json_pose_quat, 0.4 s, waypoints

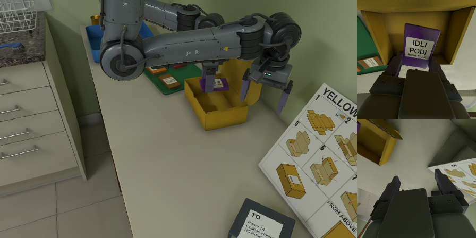R 335 -253 999, 1 9 -100, 69 -72 -6, 94. L 284 6 918, 0 0 -100, -23 -97 0, 69. Base. Camera -82 -796 1461, 23 74 -63, 95 -31 -1
{"right": {"position": [0.335, -0.253, 0.999], "rotation": [0.041, -0.928, -0.369, -0.019], "gripper": 0.094}, "left": {"position": [0.284, 0.006, 0.918], "rotation": [0.002, -0.993, 0.118, 0.002], "gripper": 0.069}, "base": [0.000, 0.000, 0.000]}

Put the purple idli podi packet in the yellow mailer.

{"left": {"position": [0.280, -0.045, 0.849], "rotation": [-0.001, -1.000, 0.012, 0.001], "gripper": 0.064}}
